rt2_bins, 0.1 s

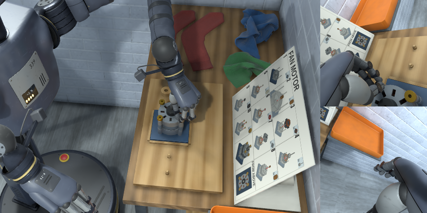R 402 -270 278, 0 0 -100, 100 0 0, 96, tips 15 -12 123, 21 106 124, 4 106 125, -13 107 122, -28 104 102. L 508 162 121, 0 0 -100, -87 50 0, 0, tips 24 -41 122, 25 -54 124, 4 -55 124, -10 -43 57, -22 -41 52. Camera 720 -523 1049, -24 58 -78, 92 38 0

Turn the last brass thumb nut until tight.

0 128 128 128 128 128 128 0 128 128 128 128 128 128 128 128 128 128 128 128 128 128 128 128 128 128 128 128 128 255 128 128 128 128 128 128 128 128 128 128 128 128 128 128 128
